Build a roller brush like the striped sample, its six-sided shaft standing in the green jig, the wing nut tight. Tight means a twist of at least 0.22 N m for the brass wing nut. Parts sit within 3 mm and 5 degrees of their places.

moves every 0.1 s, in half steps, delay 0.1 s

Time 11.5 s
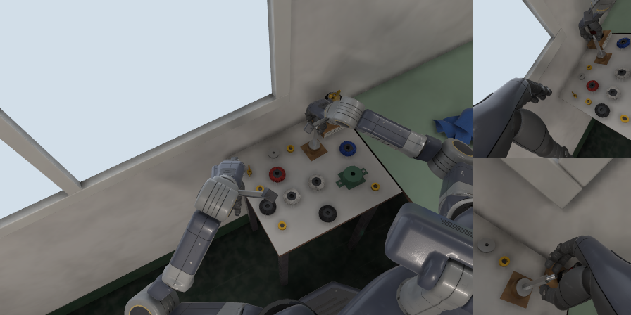C561 R538780420500600499459500591022t515529624i524567625m507567625r490540566l479539560e620749367 L480731347500600500493500400096t515512623i521394624m504394625r487393622l472396602e434725275

R502514498t500503500i500496500m500495500
R502504498t500504500i500496500m500495500
Rt500504500i500496500m500495500
Rt500504500i500496500m500495500
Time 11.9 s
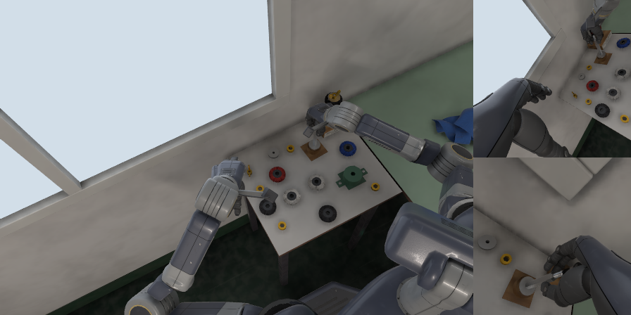C561 R538782420500600500459500591013t515533624i524562625m507560625r490540566l479539560e620750366 L480731347500600500493500400096t515512623i521394624m504394625r487393622l472396602e434725275

Rt500504500i500496500m500495500
Rt499500500i500496500m499500500
Ri500496501m500501500
Ri500496500
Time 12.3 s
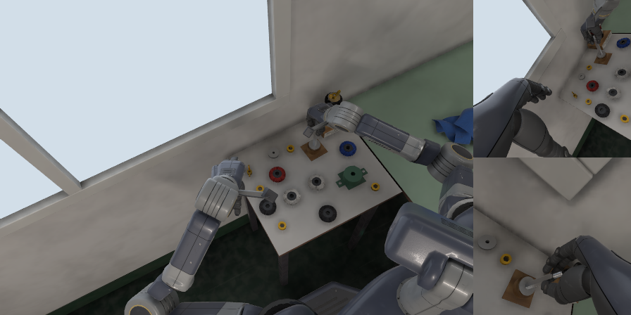C561 R538782420500600500459500591009t515534625i524557626m506559626r490540566l479539560e620750366 L480731347500600500493500400096t515512623i521394624m504394625r487393622l472396602e434725275

Ri500494500
Rt500505499i499498499m500497499
Rt501510497i499497498m499495498r500500498l500500498
Rt502512497i499497498m499495498r500500497l501500497
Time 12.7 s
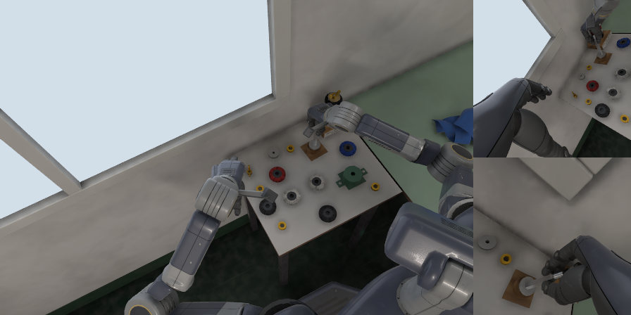C561 R538782420500600500459500591006t515535624i524554625m506559626r490540565l479539559e620750366 L480731347500600500493500400096t515512623i521394624m504394625r487393622l472396602e434725275

Rt501510497i499496498m500494498
Rr500500497l501501497
Rr500500497
Rl500500498
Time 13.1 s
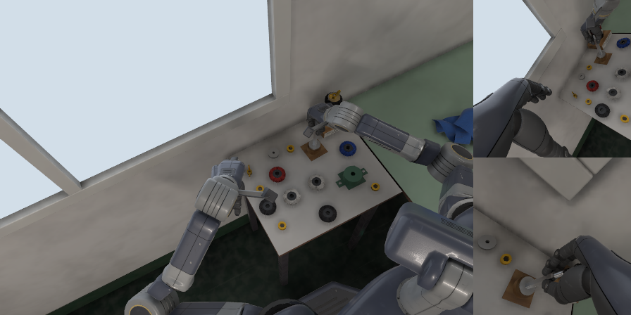C561 R538782420500600500459500591005t515536624i524554625m507559626r490540562l479540556e620750366 L480731347500600500493500400096t515512623i521394624m504394625r487393622l472396602e434725275

R500496498m499494497r500501497l500500498
R500482498e499486508
R502468500t500510497i499496499r500501497l500501498
R502462498t501511497i499495499m500493497l500501498
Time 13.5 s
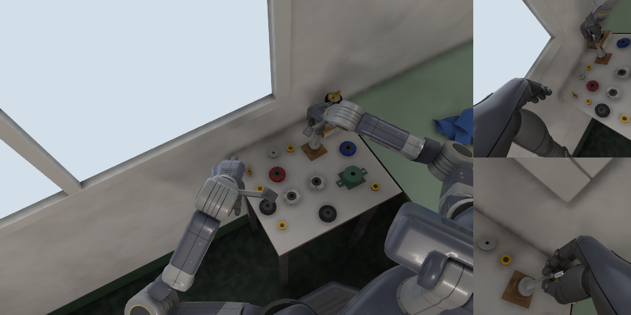C561 R538780420500600500459500591005t515536624i524554625m506558625r490541559l478540553e620749367 L480731347500600500493500400096t515512623i521394624m504394625r487393622l472396602e434725275

R501460496t501512496i499495498r500501498l500501498
R510462488t501513495i499494497m500492496
R523468477i499495498r500501499
R541478460500494500500r500501499e540504484
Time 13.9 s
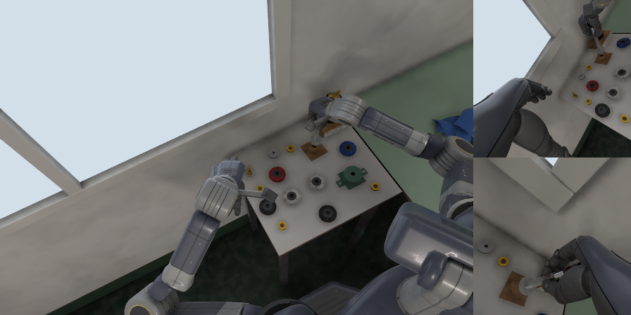C561 R540772418500600500459500591004t515536624i524553625m506558625r490542557l478541551e620746369 L480731347500600500493500400096t515512623i521394624m504394625r487393622l472396602e434725275

R553488448500484500500t500513496e557512472
R555492446500476500500e559516463
R549494448500470500500e557514461
R547496451500466500500e555512458
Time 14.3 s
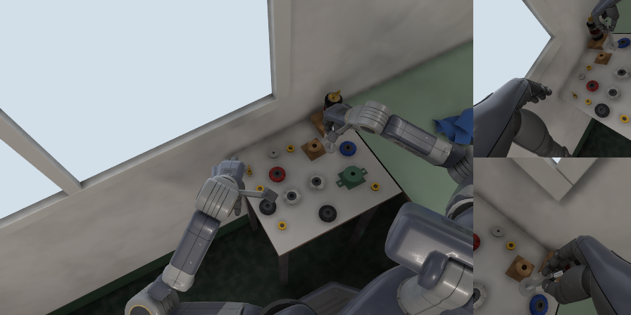C561 R552770406500600501445499583004t515536624i524553625m506558625r490542556l478541551e635749360 L480731347500600500493500400096t515512623i521394624m504394625r487393622l472396602e434725275

R548498453500466500500e550512456
R548498453500466500500
R546498453498466498500
R544496455498470498500
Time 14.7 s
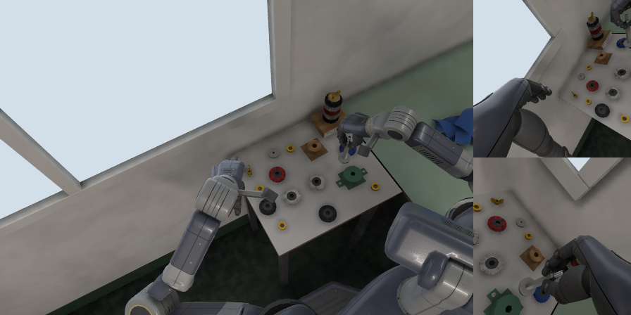C561 R560770397500600501427499568004t515536624i524553625m506558625r490542556l478541551e643752352 L480731347500600500493500400096t515512623i521394624m504394625r487393622l472396602e434725275

R537498460500474500500
R521504477500484500500
R507508491
R502506500
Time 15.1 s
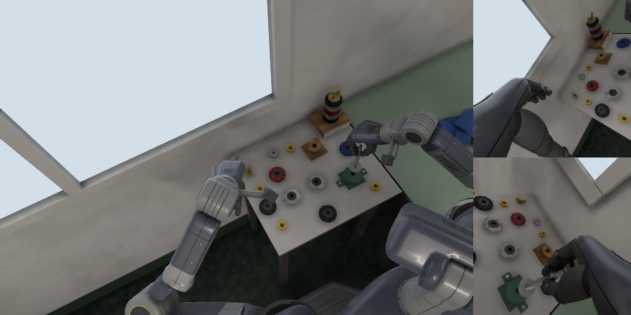C561 R567771390500600500417500556004t515536624i524553625m506558625r490542556l478541551e649754343 L480731347500600500493500400096t515512623i521394624m504394625r487393622l472396602e434725275

R500504500
hold
hold
hold
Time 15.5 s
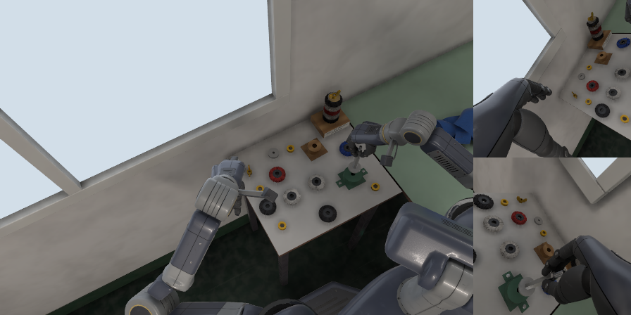C561 R567771391500600500417500556004t515536624i524553625m506558625r490542556l478541551e649755342 L480731347500600500493500400096t515512623i521394624m504394625r487393622l472396602e434725275

hold
R502502498
R501506496
R501506496502500502500
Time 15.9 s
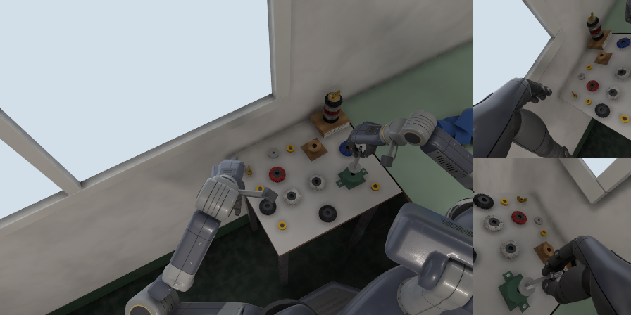C561 R567772391500600500417500556004t515536624i524553625m506558625r490542556l478541551e649755342 L480731347500600500493500400096t515512623i521394624m504394625r487393622l472396602e434725275

R501506496
R504508497e505500491
R502508498
R500508498
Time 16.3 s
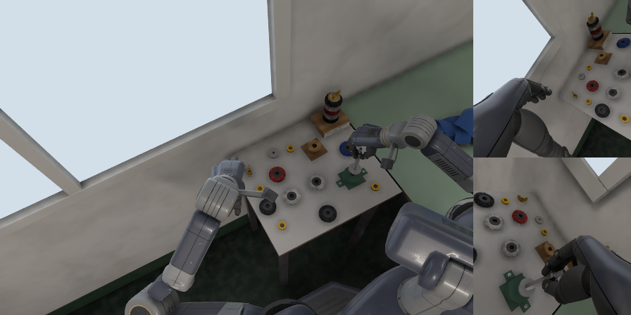C561 R567774390499600501417499556004t515536624i524553625m506558625r490542556l478541551e650756340 L480731347500600500493500400096t515512623i521394624m504394625r487393622l472396602e434725275

R500508498
R502504498
hold
Rt500513495i499496499
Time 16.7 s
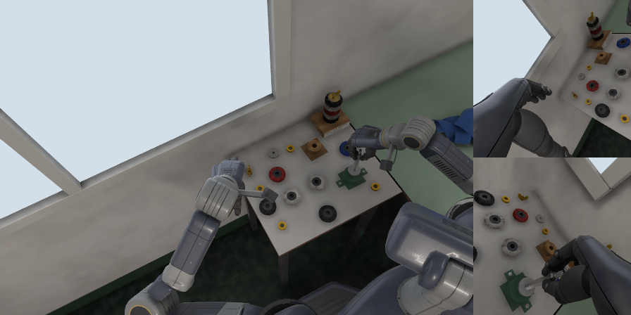C561 R567776390499600501417499556004t515537624i524553625m506559625r490542556l478541551e649757339 L480731347500600500493500400096t515512623i521394624m504394625r487393622l472396602e434725275

hold
R500500498
R500510498
R500522498
R502524498
R502520498
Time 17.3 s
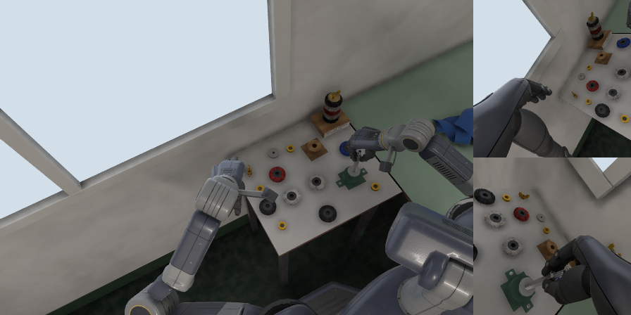C561 R567779390499600501417499556004t514537624i524553625m506559625r490542556l478541551e649759336 L480731347500600500493500400096t515512623i521394624m504394625r487393622l472396602e434725275

R500512498
hold
hold
hold
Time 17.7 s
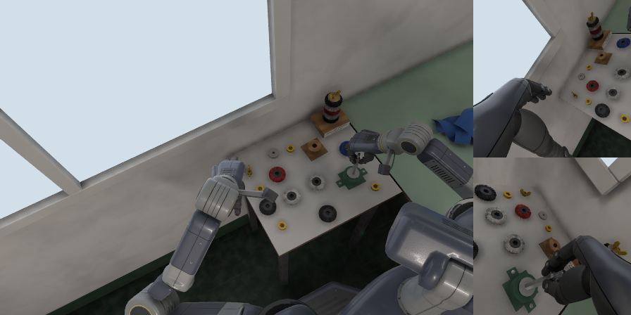C561 R567782390500600501417499556004t514536624i524553625m506559625r490542556l478541551e648760335 L480731347500600500493500400096t515512623i521394624m504394625r487393622l472396602e434725275

R500498498t500511496i499500499m499492497
Rt499499501i500512503m499487489
Rt499481503i498530504m499483475r500499502l500500501
Rt499463501i496542501m500484459r500498506l501498502
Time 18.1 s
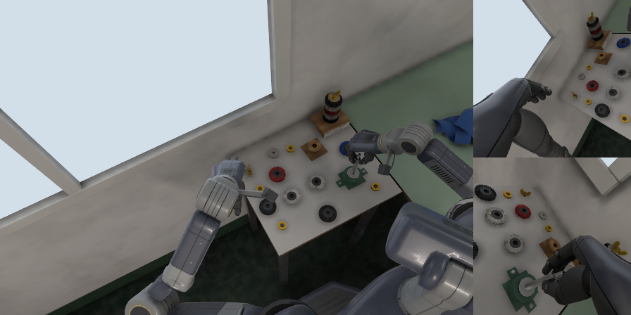C561 R567782390499600501417499556013t514530626i524567629m505549615r490542556l478541551e648760335 L480731347500600500493500400096t515512623i521394624m504394625r487393622l472396602e434725275

Rt501460498i494535497m500495462r500497506l500499504
Rt502472497i495523495r500499507l501498506
Rt501486497i495510497m501502491
Ri497505498m501500496r500501503l501499504
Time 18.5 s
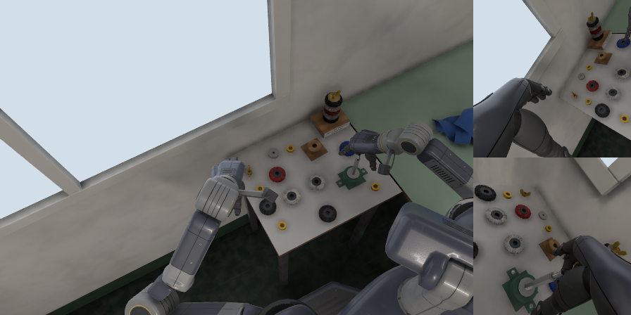C561 R567782390499600501417499556069t515490624i517604624m506544577r490540565l479539557e648760335 L480731347500600500493500400096t515512623i521394624m504394625r487393622l472396602e434725275

hold
R502488502t500510501i499492501
R505470505500500498500t500511501i499489501
R495468491496500501500t500507501i500492501
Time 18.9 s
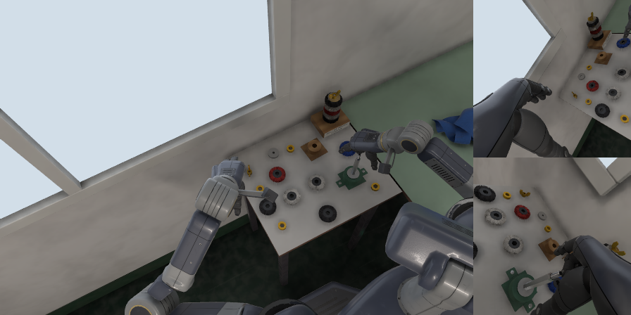C561 R567779391500600501417499556058t515497624i515597625m506544574r490540566l479539559e649758337 L480731347500600500493500400096t515512623i521394624m504394625r487393622l472396602e434725275

R472482460492500503500t500505500i500494500
R456502436485498508500t500503500e488514500
R451524428478498515500t500507501i500492501m500500498r500500499l500501499e481530482
R454540432474498518500t500501500i500498500m499500500r499500500l500501500e479542467
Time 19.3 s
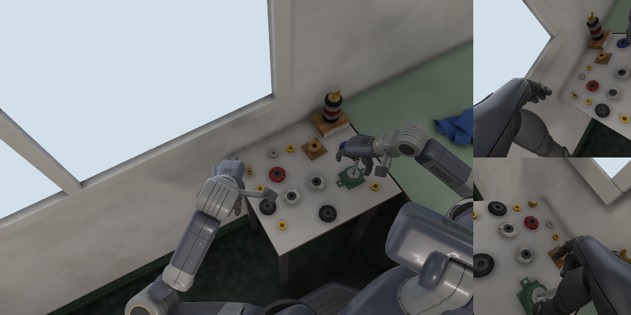C561 R559779379493599490417500556049t515502625i515590625m506544574r490541566l479539559e646762337 L480731347500600500493500400096t515512623i521394624m504394625r487393622l472396602e434725275

R457550438472498518500i500501500m500500501
R459558441472498518500m500500501r500500501l500500501
R459564443472496518500i500502500
R465566451474498516500
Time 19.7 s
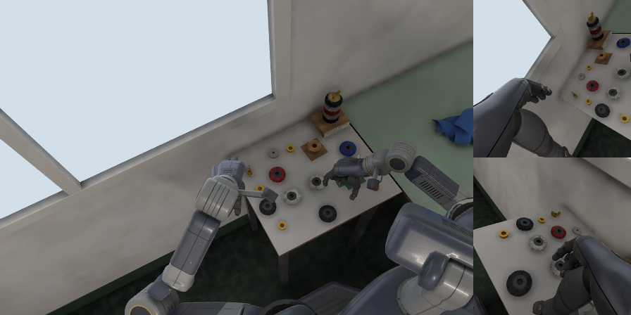C561 R548792365480593469416500554050t515502625i515591625m506543574r490540566l479539560e640772326 L480731347500600500493500400096t515512623i521394624m504394625r487393622l472396602e434725275

R472562462476498514500
R484546474483498510500
R494520489
hold
